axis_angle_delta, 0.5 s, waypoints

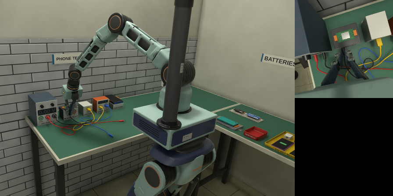R 645 208 62, 35 0 -94, 0 -100 0, 9. Base. Camera -621 713 657, 71 -61 -34, -63 -77 8

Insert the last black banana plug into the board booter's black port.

position: -0.2 0.0 -0.1; rotation: 0.09 0.98 0.15 0.5; gripper: 2.1
base: 0.0 0.0 0.0
